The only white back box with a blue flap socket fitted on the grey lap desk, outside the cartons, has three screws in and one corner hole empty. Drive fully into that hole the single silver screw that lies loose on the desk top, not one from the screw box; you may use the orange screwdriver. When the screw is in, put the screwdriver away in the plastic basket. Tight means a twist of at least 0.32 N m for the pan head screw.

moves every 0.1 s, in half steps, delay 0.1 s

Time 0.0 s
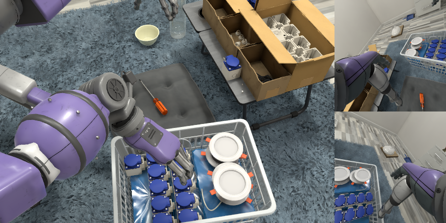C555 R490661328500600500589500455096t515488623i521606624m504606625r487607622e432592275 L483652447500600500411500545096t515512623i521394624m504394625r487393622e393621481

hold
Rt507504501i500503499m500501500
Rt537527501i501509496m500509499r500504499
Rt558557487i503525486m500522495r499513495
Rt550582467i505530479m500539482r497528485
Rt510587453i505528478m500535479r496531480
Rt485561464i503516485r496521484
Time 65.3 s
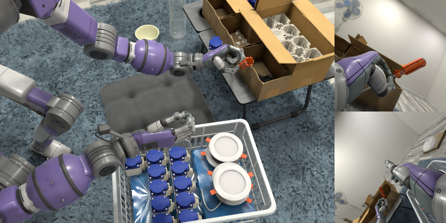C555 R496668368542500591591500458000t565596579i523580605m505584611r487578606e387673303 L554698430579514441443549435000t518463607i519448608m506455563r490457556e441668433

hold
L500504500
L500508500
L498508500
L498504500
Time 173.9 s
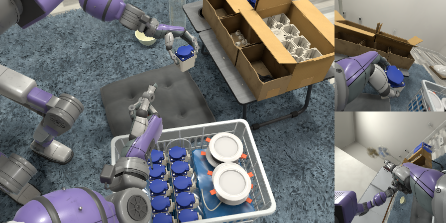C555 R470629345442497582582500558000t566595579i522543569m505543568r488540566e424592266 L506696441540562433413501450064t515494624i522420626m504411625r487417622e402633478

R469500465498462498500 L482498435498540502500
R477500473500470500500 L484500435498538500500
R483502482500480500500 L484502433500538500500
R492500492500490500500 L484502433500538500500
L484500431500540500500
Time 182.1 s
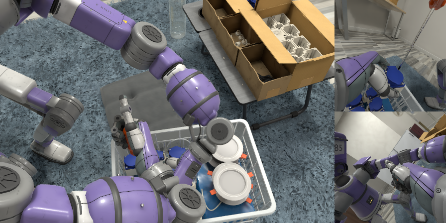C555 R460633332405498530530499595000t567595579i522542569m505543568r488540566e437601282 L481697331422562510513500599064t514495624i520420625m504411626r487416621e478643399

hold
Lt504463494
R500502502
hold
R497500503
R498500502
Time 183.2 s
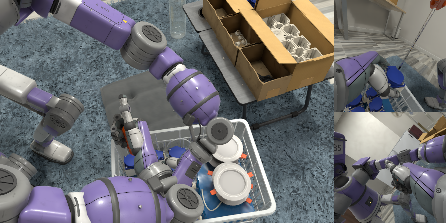C555 R459634333406499534534499594000t567595579i522542569m505543568r488540566e436600280 L481697331422562510513500599064t515495624i520420625m504411626r487417621e478643399

R499500506500514502500
R500502502500502502500
R499502496500490502500
R499502494500484502500
R497500493500484502500
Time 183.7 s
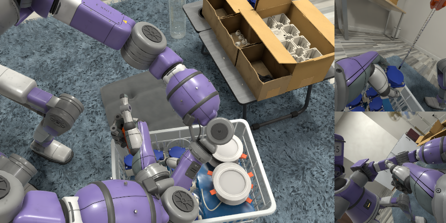C555 R459634333406499534534499594000t567595579i522542569m505543568r488540566e436600280 L481697331422562510513500599064t515495624i520420625m504411626r487417621e478643399

hold
hold
R500502500
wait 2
R500502500
R502504500
hold
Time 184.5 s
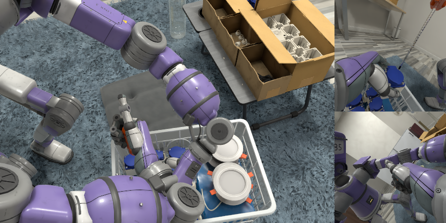C555 R459634332405499530530499595000t567595579i522542569m505543568r488540566e437601282 L481697331422562510513500599064t515495624i520420625m504411626r487417621e478643399

R502504500
hold
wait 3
R502502502
R503502505500506502500
R503502507502510502500
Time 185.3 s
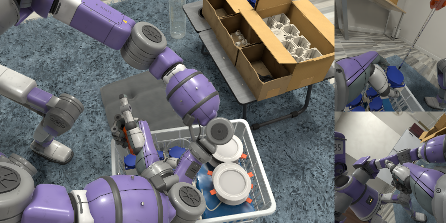C555 R460634333405499531531500595000t567595579i522542569m505542568r488540566e437601282 L481698331422562510513500599064t515495624i520420625m504411626r487417621e478643399

R500502502502502500500
R498502498500492500500
hold
hold
hold
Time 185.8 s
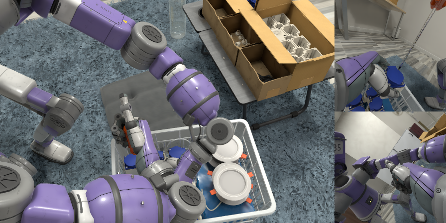C555 R460634333405499530530499595000t567595579i522542569m505542568r488540566e437601282 L481698331422562510513500599064t515495624i520420625m504411626r487417621e478643399

R500504500 L501498496500508500500
L501498494500516500500
R498502498 L502498492500520500500
L501498494500520502500
L501498496500514500500
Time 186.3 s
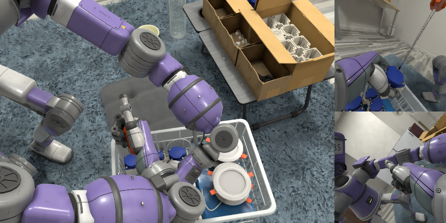C555 R460634333405499530530499595000t567595579i522542569m505542568r488540566e437601282 L481698330424562520525500597064t515495624i520420625m504411626r487417621e476640386

hold
L501498504502492500500
R500502500 L499498506502482500500
L500498508500474500500
L500498508498472502500
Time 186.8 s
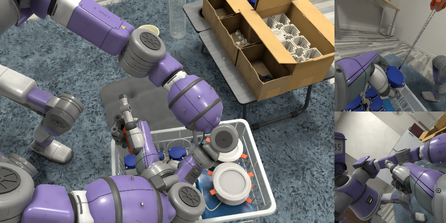C555 R460634333405499530530499596000t567595579i522542569m505542568r488540566e437601282 L481698330423562514517499599064t515495624i520420625m504411626r487417621e478642396

L498498508498472502500
L498496508500476502500
L499496504500486500500
L500496500500494500500i500522495m499512498r502504500
Rm500501495
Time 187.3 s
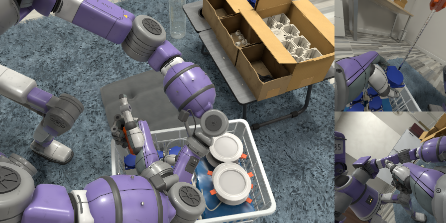C555 R460634333404499529529499596000t567595579i522542568m505542568r488540566e437601282 L481697331422562501501500600064t514495624i520420625m504411626r487416621e477644408

L502498500
hold
Ri501501495
L500498500500498500500
R502500502500508502500 L500498502500492500500
R503500507500516502500 L499498504500484500500t506462494
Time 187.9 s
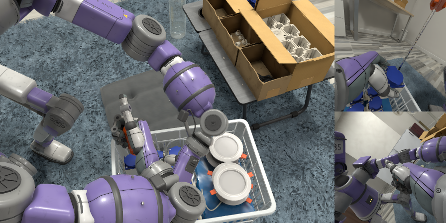C555 R460634333405499531531500595000t567595579i522542568m505542568r488540566e437601282 L481697331422562499499500600064t514495624i521420625m503411626r488416621e477645410

R502500509502524500500r500501496 L498498508500472502500
R504502511502532500500 L498498510500464502500
R506502511500536502500m500502495r500501496e470482459 L495498511500460500500
R506502511500536502500e468480460 L494498509498460500500
R505502513500536500500r500501496e466484460 L494498509498460500500
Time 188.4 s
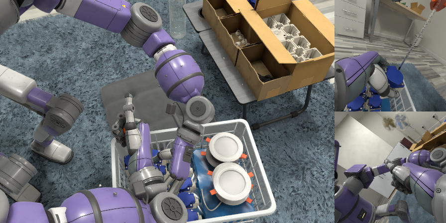C555 R461634337416498554554499584000t567595579i522541568m505541568r488539565e431597273 L480697333425562476470500595064t514495624i521420625m503411626r488416621e473646427

R508502512500538500500e466490460 L494498509500460500500
R510500510500538500500e463490461 L494498509500460500500
R510500510500538500500r500501496 L492498508500460502500t508462494r501504500e488482553
R508502510500536500500 L490496506498462502500e514454540
R508502508500536500500 L491496504498462500500e536430524
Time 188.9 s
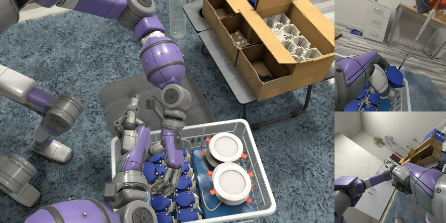C555 R464634341436498577577499564000t567594579i522541568m505541567r488538565e422595264 L478697334438562452439500579064t514495624i521420625m503411626r488416621e471641441

R510502508500536500500r500501496 L493498505500462500500
R510504508500536500500 L494498507500460500500
R513504507502536500500i500502495 L494498507500458500500e523458499
R513502507502536500500 L494498507500460500500e506486501
R511504505500532502500 L493500505502466500500e494506507
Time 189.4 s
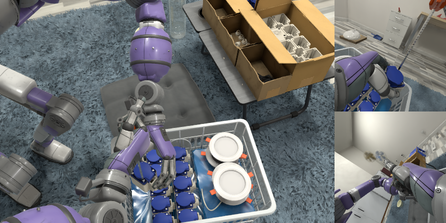C555 R468634344462498593593499538000t568594579i522541567m505541567r488538564e413597257 L477697334458561433415500553064t514495624i521420625m503411626r487416621e478629442

R507502504500524500500i501502495m501502495 L495498503500474500500
R506502501500516500500 L498498502500484498500
hold
Ri500502495m500502495
hold
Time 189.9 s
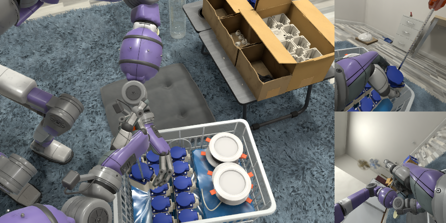C555 R469634344473498596596499527000t568594579i522540567m505540567r488538564e409599255 L476698334467562429410500543064t515495624i521420625m503411625r488416621e476631443

hold
R502502500502508500500 L500498500500492502500e493508505
R506502501502516500500 L498498502500484502500e487518503
R510502502500526500500m500502495r500501496 L493498503500474500500
R512502503500532502500 L490498500500466500500e477536501
R514502503500536502500i501502495 L488498499500462500500e470548498
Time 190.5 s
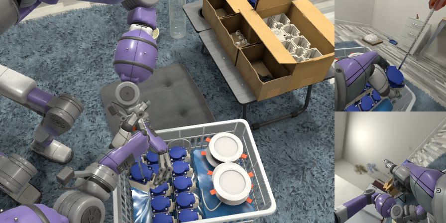C555 R472634345487498599599498513000t568594579i522540567m505540567r488538564e404605252 L475697334478562425404500528064t515495624i521420625m503411625r488416621e473636443

R514502501502538500500 L490498500500460500500
R512502501502534500500 L492498500500466500500
R509502498500526502500e452582504 L492498498498474500500
R509502496500522502500e461572510 L496498499498478500500
R507502495502522500500e463568512 L494498499500480500500
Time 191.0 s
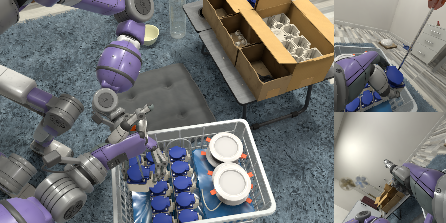C555 R476634346512498599599498488000t568594579i522540567m505540566r488538563e393624252 L474697334499562421400501501064t515495624i521420625m503411625r488417621e468646440

R506500499502524500500 L492498498500474500500
R511502496502532500500 L491500496500466500500
R516506493500538502500m501502495e538454496 L491500496500460502500e459558462
R516506493500540502500r500501496e536472504 L491500494500460500500e454558459
R515504495502538502500e534494512 L493498494500460500500e459550452
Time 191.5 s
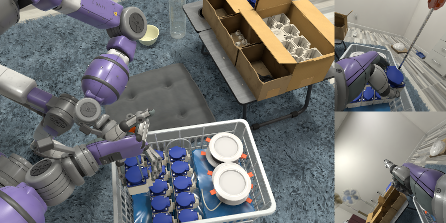C555 R480634345538497592592498462000t568594579i522540566m505540566r488538563e396622253 L472697333521562424404500473064t515495624i521420625m503412625r488417621e460657432

R514504493502538502500 L491498494500460500500e456548449
R511504494502532502500 L493498494500466500500e454544457
R507502495502526502500e528506514 L495498495500474500500e460534469
R505502497i500502495 L498498498500484500500
R502502500502508500500
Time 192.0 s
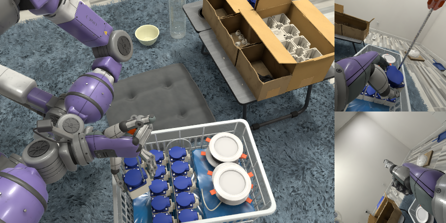C555 R483634343558498581581499442000t568594579i522540566m505540566r488537563e403622256 L471698332539562432413500450064t515495624i521420625m503412625r488417621e451666423

R500502500502504500500
hold
Ri501501496m500501495
Ri501503499m500503499r500502500
Ri500506506m500506508r500507510
Ri500513514m500514517r500512516
